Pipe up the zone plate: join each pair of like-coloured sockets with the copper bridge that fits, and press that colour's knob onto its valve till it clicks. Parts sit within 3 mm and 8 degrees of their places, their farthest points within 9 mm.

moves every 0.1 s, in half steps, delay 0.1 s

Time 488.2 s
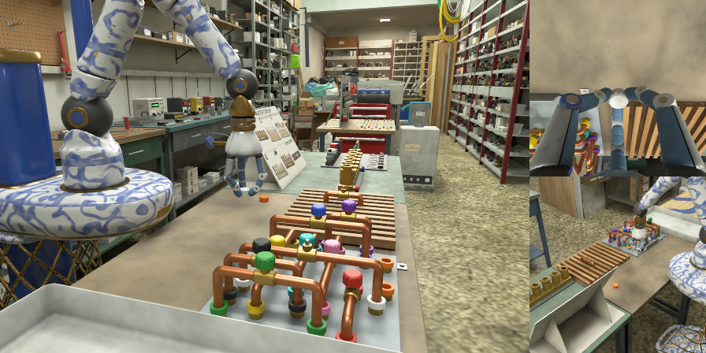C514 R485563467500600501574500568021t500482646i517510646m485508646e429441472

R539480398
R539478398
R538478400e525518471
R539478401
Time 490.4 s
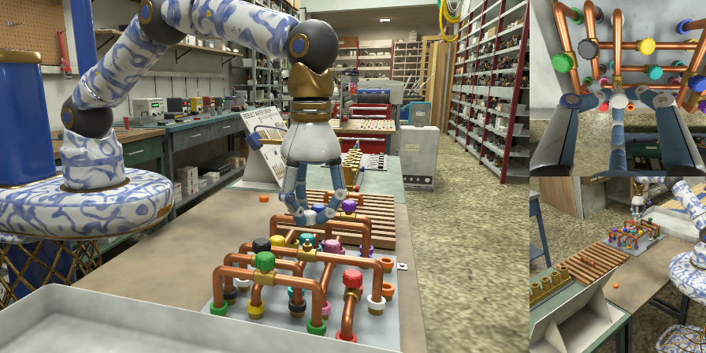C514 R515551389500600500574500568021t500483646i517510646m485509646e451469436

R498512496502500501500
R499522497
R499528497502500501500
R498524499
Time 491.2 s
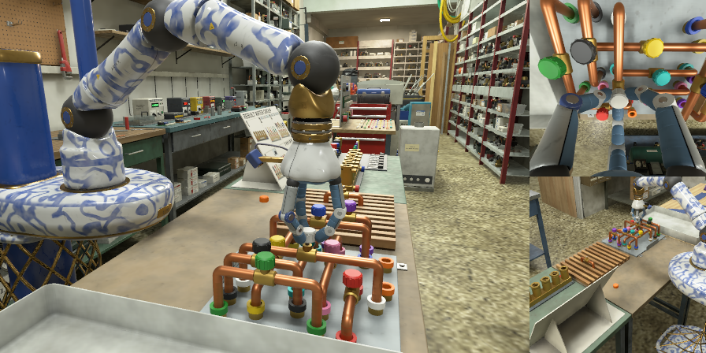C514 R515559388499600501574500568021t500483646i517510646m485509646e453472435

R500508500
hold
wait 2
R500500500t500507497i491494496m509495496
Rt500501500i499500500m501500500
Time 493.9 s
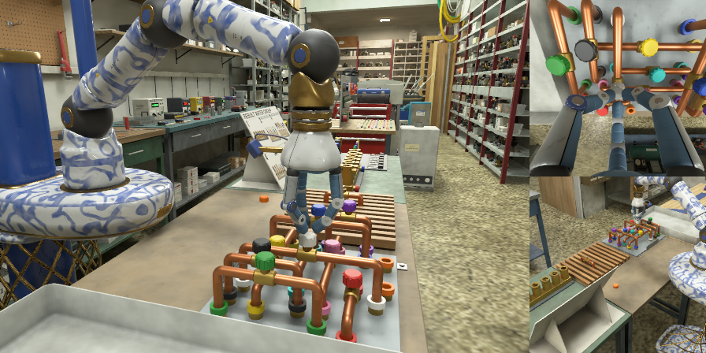C514 R515555388499600501574500568009t500489646i512507646m490506646e452471435

Rt500504500i496498500m504498500
Rt500504500i496498500m504497500
Rt500504500i496498500m504497500
R498500499i496498500
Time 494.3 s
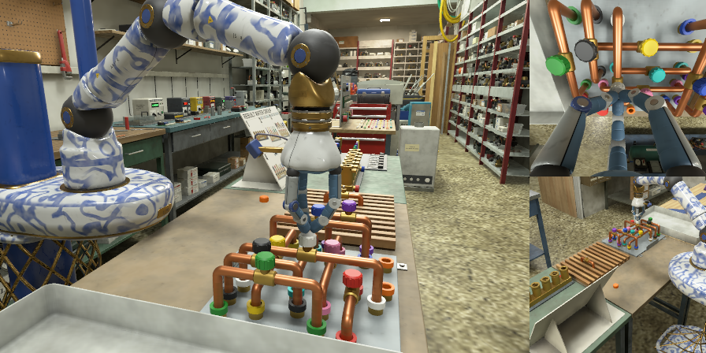C514 R515555388499600501574500568001t500493647i509505647m493504647e452471435

R498502499i495497500
R500504500t500505498i496497498m506496497
R500504500t500506497i494497496m508495495
R500508500i495497496m507495496
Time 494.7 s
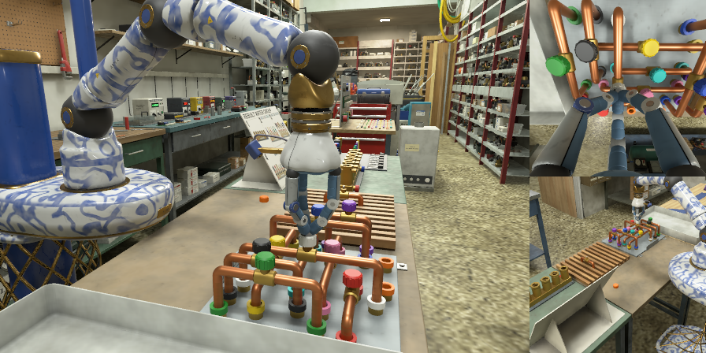C514 R515555388499600501574500568000t500493648i507504648m494504648e452471435

R500514500
R499520502
R499528502t500513493i486492491m516490490
R499530502t500524485i473484478m528483477
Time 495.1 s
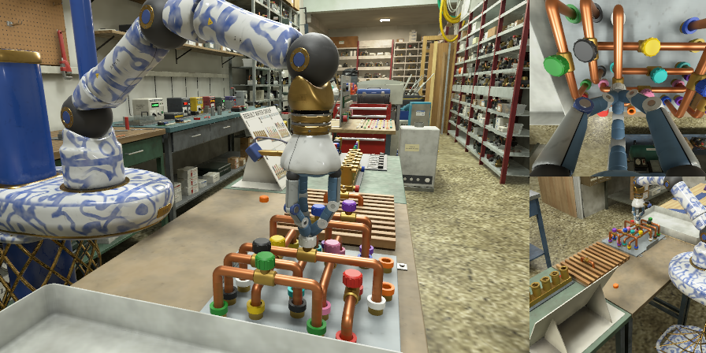C514 R515556388500600501574499568000t500493647i507504647m495504647e452471435

Rt500532476i464479464m537478462
Ri465480465
Rt500530477m536478463
Rm535478464
R500510507502500501500t500522484i472484474m529482473
R502488511t500500495i493496491m506495491
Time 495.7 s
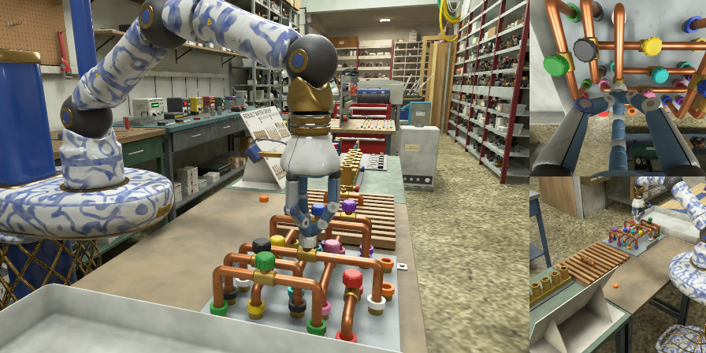C514 R515556388500600500574500568000t500496646i506503646m496504646e452471435

R507472522501498498500t500478500i516509500m482509500
R511464537502494497500t500474501i522513502m477513501
R518472561502492497500m479512503
R526480581505490496500
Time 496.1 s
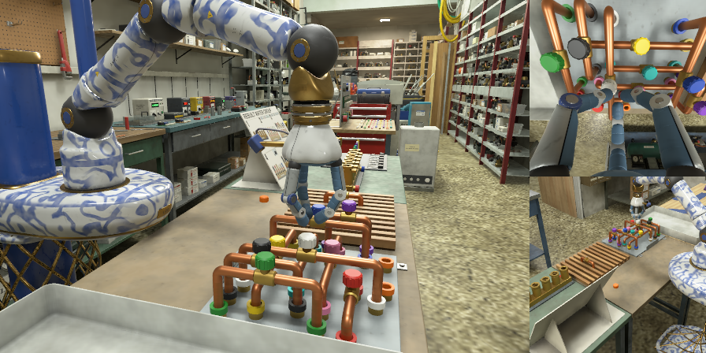C514 R516552393501600501572498569025t500477646i517509645m484510645e451468438

R531488597505488496500
R533494603505486496500
R534500606505486496500e508486545
R534506606505486496500
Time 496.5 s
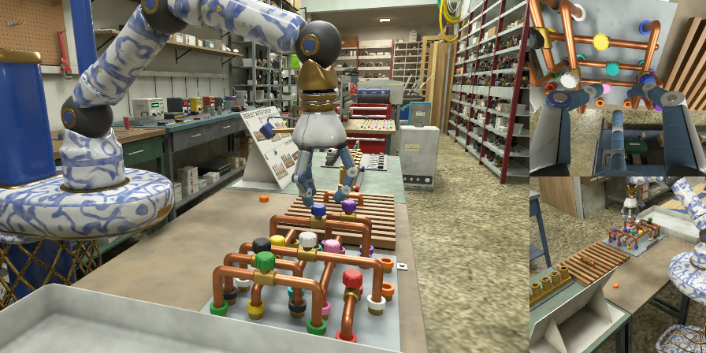C514 R524549415504600505565493576048t500468647i528516647m472516647e451462448

R534508606506486495500
R534510606508488496500
R535510607507488497500
R535510607505486496500
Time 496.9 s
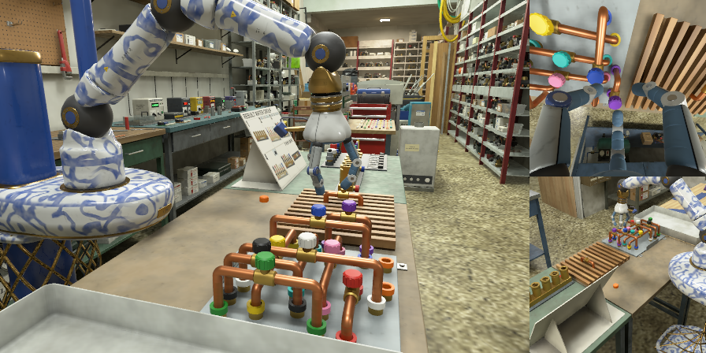C514 R530550435506599509558489581049t500468647i528516647m472516647e453461454

R534510606506486495500
R532510605508486496500
R535514604507486497500
R536516605507486497500
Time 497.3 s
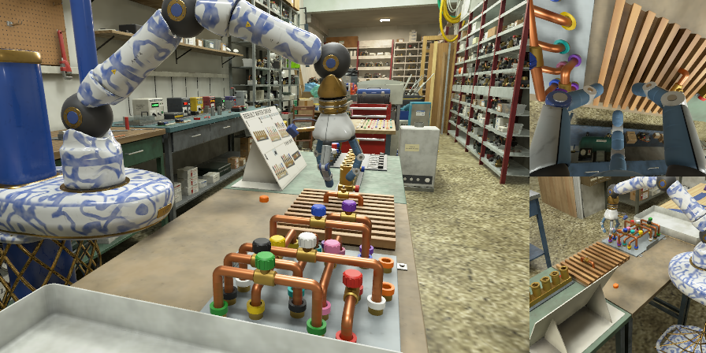C514 R539553461508599514548484586049t500468647i528516647m472516647e458465463

R534518606507486497500
R532520605506488495500
R533524603506488495500
R534530602507488497500
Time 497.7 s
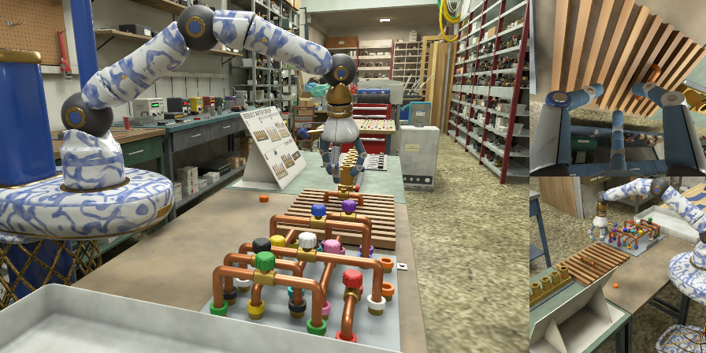C514 R545557481508598519540480589049t500468647i528516647m472516647e462470469

R531534592507488497500
R526534581507490497500
R520528560504492498500
R513520538504494498500
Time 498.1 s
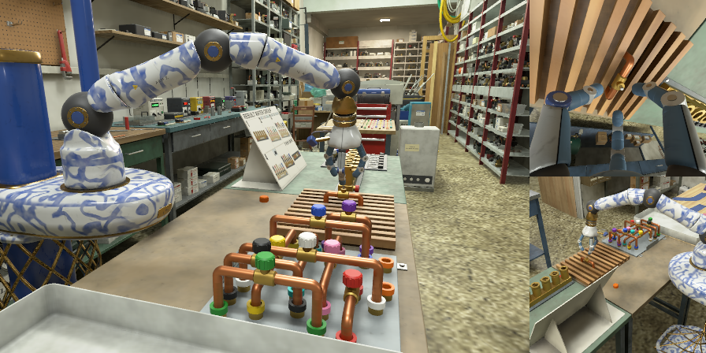C514 R553564503507597524531475592049t500468647i528516647m472516647e469485478

R507510517
R501502506501500498500
hold
R500498500
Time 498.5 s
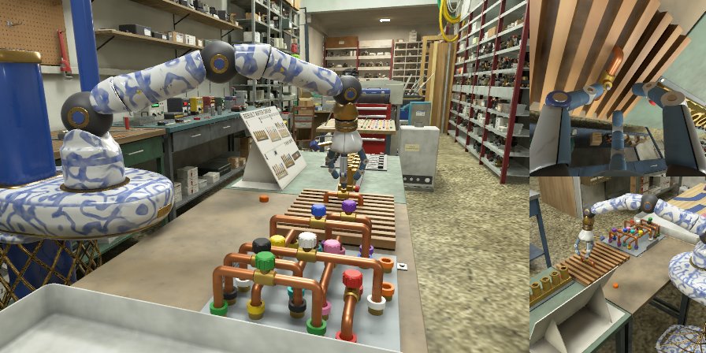C514 R554566507508597525529474592049t500468647i528516647m472516647e470487479

hold
hold
hold
R498510499
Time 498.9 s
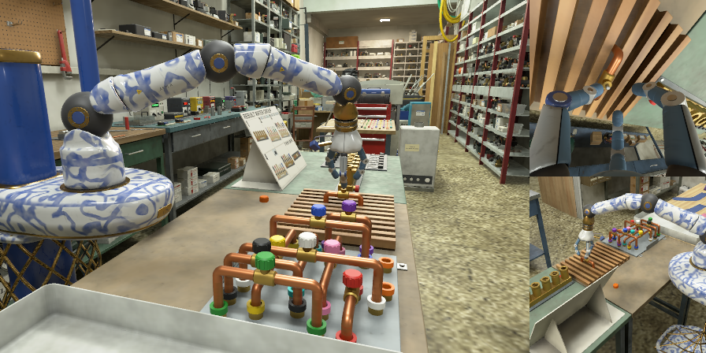C514 R554566507508597525530474592049t500468647i528516647m472516647e470486479

R498522499
R498536499
R499544502
R501536503
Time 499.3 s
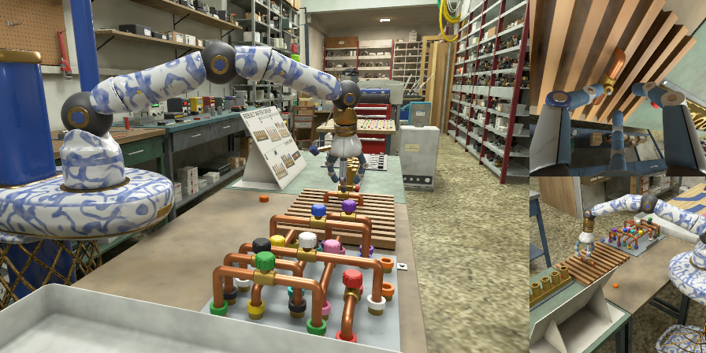C514 R554572507508597525529474592049t500468647i528516647m472516647e471489479

R502522504
R501510503
hold
hold
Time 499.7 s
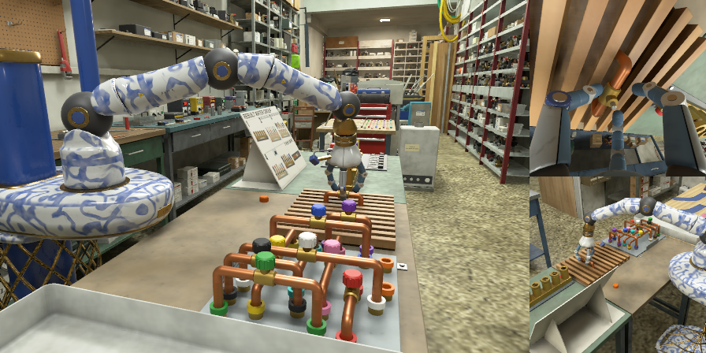C514 R554576507508597525530474592049t500467647i528516647m472516647e472491479

Ri497498500m503498500
Ri495497500m505497500
Ri495497500
Ri495497500m505497500
Ri495497500m505497500
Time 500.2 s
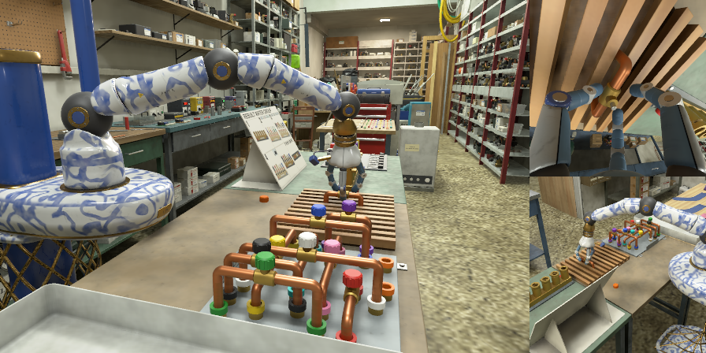C514 R554576507508597525530474592043t500467647i524513647m476514647e472491479

Ri495497500m505497500
Ri495497500m505497500
Ri495497500m505497500
Ri494497500m505497500
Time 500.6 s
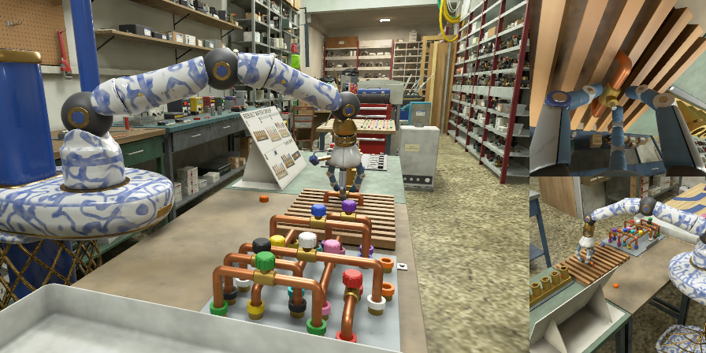C514 R554576507508597525530474592034t500467647i518510647m482511647e472491479

Ri494497500m505497500
Ri494497500m505497500
Ri494497499m505497500
Ri494497499m505497499
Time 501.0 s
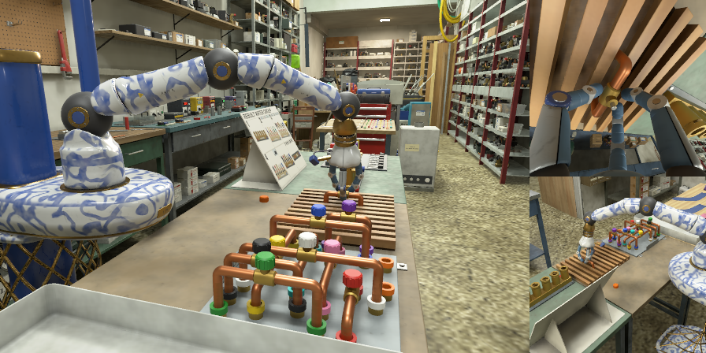C514 R554576507508597525530474592025t500467647i512507647m487507647e472491479

Ri495497500m505497500
Ri496497500m505497500
Ri497498500m505497500
Rt500505499i494496496m506497496
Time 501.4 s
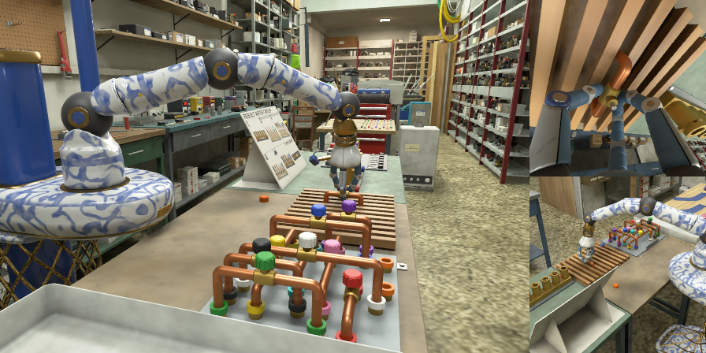C514 R554576507508597525530474592017t500467647i506503648m493504648e472491479

Rt500514495i484491488m515492488
Rt500522492i475487480m523487480
Rt500522491i475486479m524487480
Rt500522491i475487479
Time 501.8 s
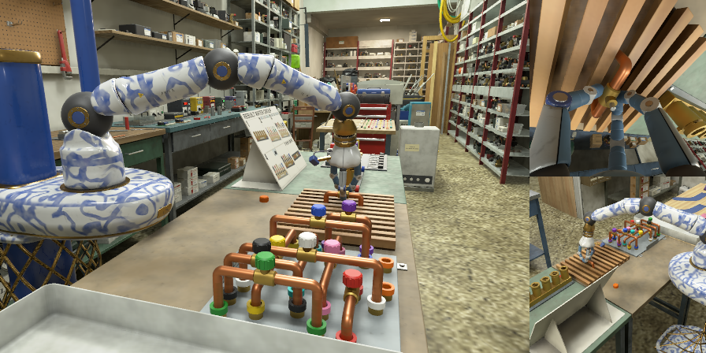C514 R554576507508597525530474592012t500469646i505502646m494502645e472491479

hold
hold
R500488500m524487481
R500474500
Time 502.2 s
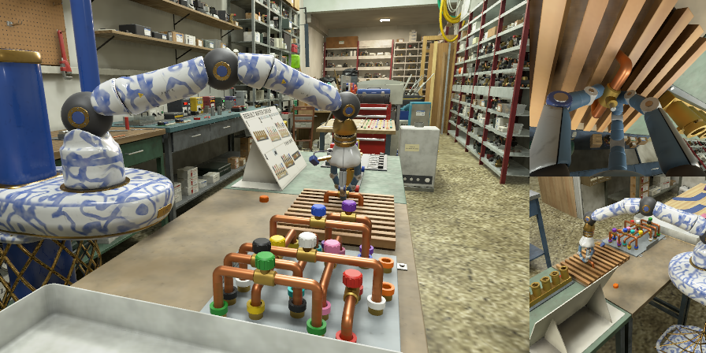C514 R554576507508597525530474592012t500470646i505502646m495502645e472491479

R499458502
R498444499500502500500
R498426492500504500500
R498418482499506502500
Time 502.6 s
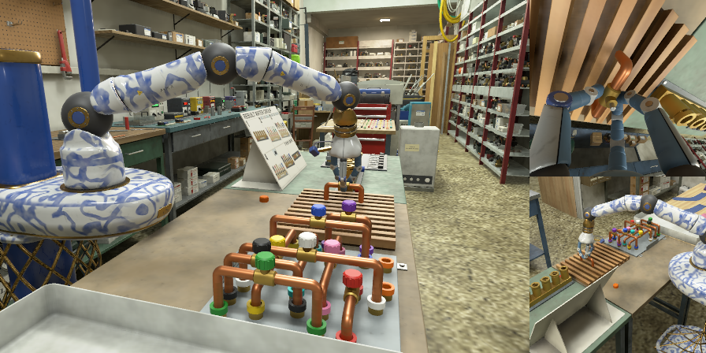C514 R554568507508597525530474592011t500470646i505502646m494502645e470487479

R498422467500514500500e485462494
R499432448500522500500e480458486
R499444431503528499500
R500458420503534499500
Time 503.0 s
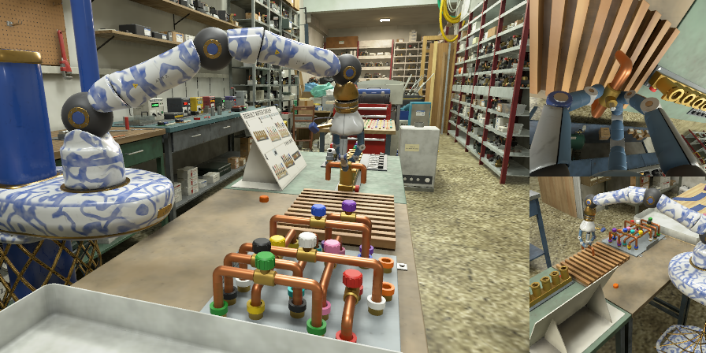C514 R554552501511597524539474588011t500470646i505502646m494502645e467478477

R499474414501536498500
R498484411500538500500
R498490408500538500500
R499494410501538498500
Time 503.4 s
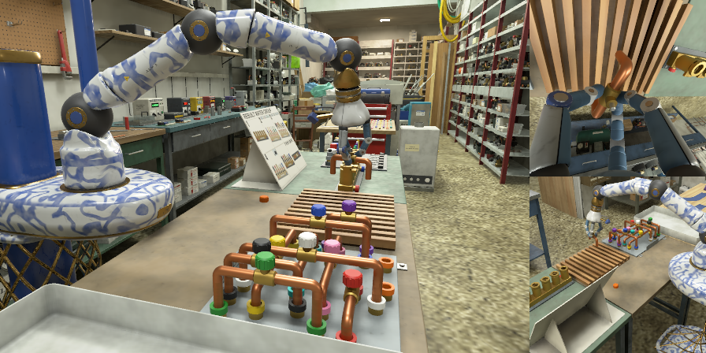C514 R554546482517596521561472575011t500470646i505502646m494502645e462471470

R499494410501538498500
R499496410501540498500
R500496408499540497500
R499496410498538499500
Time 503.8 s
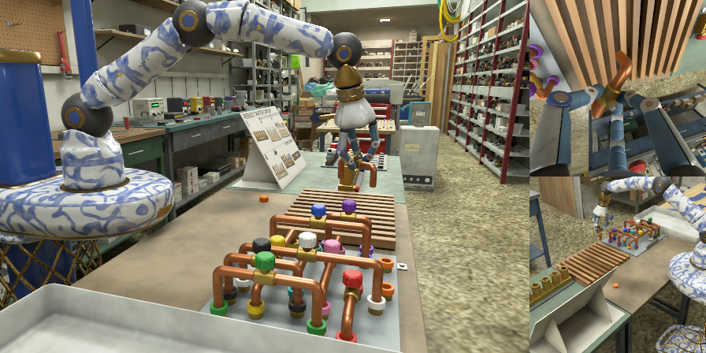C514 R554545463524596516579471554011t500470646i505502646m494502645e459467464

R499496410500538500500
R501496411501538498500
R499498410499538497500
R498498411499538497500
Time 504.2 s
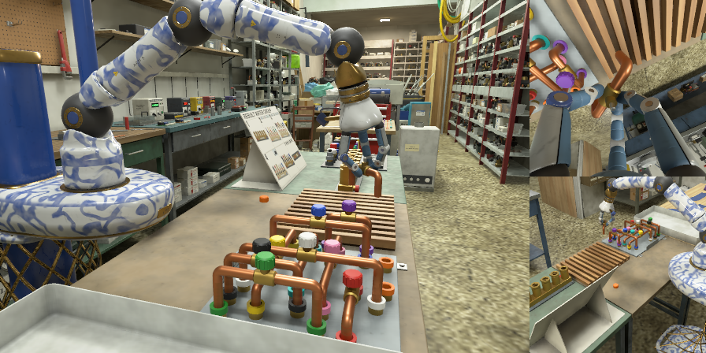C514 R554544443528595509591470529011t500470646i505502646m494502645e459468459

R499500410499540497500
R501506411499540497500
R501518411499538497500
R500528415499536497500
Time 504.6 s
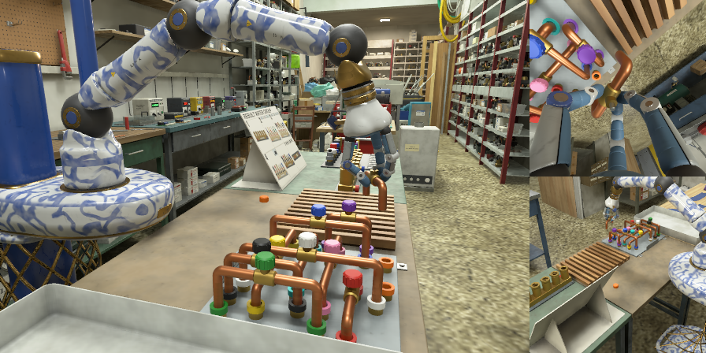C514 R554546421532595499595468498011t500470646i505502646m494502645e460472452

R500544422498534499500
R501556432498530499500
R502566448498522499500
R501566464498514499500
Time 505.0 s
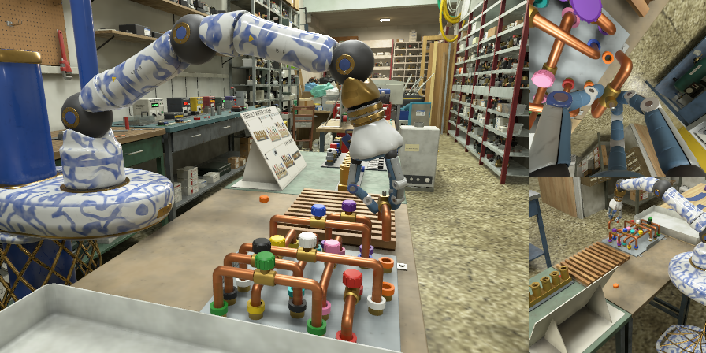C514 R554554406531595492592468478011t500470646i505502646m494502645e463479448

R501552481499508497500
R498534492
R499514497500502500500
hold
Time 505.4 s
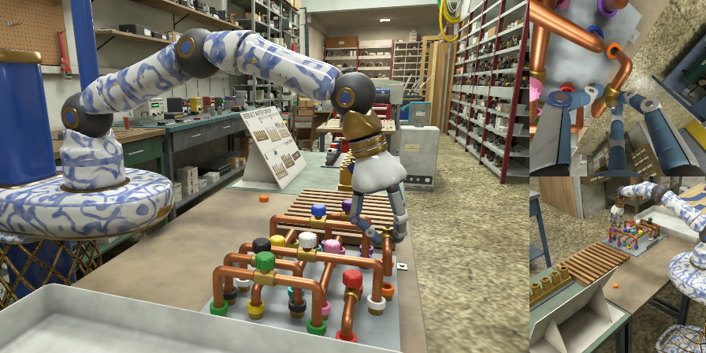C514 R554566401532594490590467472011t500470646i505502646m494502645e465485445

hold
hold
hold
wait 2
R501502498501498503500
